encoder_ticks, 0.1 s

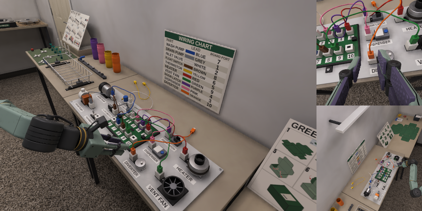R joints -59 94 72 132 121 88 -60, 746 -34 986, 74 3 -67, -12 -98 -17, 30. Torso joints 620. Base. Camera 548 -439 1450, 56 60 -57, 75 -66 3
1376,3114,2863,3548,3427,3047,1366,30,620,0,0,2048

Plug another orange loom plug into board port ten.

1403,3157,2802,3447,3262,3075,1486,30,620,0,0,2048
